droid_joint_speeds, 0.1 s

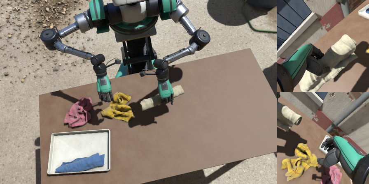R joints 101 74 -88 129 55 -68 61, 503 -228 995, 14 0 -99, 99 1 14, 40, tips 15 19 124, 21 74 125, 4 74 125, -13 74 122, -28 77 109. L joints 78 29 -64 100 39 -88 59, 585 56 974, 6 0 -100, -100 0 -6, 26, tips 18 -15 125, 20 -58 126, 3 -54 127, -12 -52 122, -28 -88 109. Torso joints 229. Base. Camera 1061 -90 2154, -42 2 -91, 19 98 -7

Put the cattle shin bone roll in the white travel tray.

[0.00, 0.01, 0.00, 0.00, 0.00, 0.01, -0.01, 0.59, 0.000, 0.000, 0.000, 0.000, 0.000, 0.000, 0.000, 0.000, 0.000, 0.000, 0.000, 0.000, 0.000, 0.000, 0.000, 0.00, -0.01, -0.01, -0.01, 0.00, -0.01, 0.00, 0.88, 0.000, 0.000, 0.000, 0.000, 0.000, 0.000, 0.000, 0.000, 0.000, 0.000, 0.000, 0.000, 0.000, 0.000, 0.000, 0.000, 0.000, -0.029, 0.00]
